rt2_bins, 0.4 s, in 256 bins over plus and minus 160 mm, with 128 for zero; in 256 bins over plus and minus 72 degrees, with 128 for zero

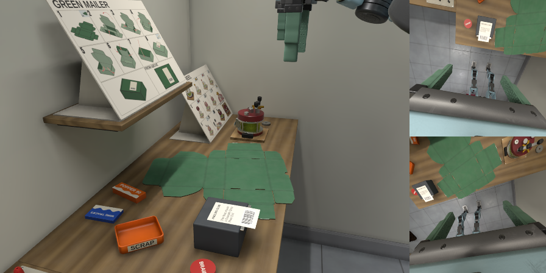R 554 -258 1211, 0 0 -100, 0 -100 0, 110. L 467 171 1218, 0 0 -100, 0 -100 0, 110. Base. Camera 399 756 1286, 36 -86 -38, -93 -38 -2

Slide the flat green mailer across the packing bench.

0 128 128 128 128 128 128 0 128 128 128 128 128 128 0 150 75 130
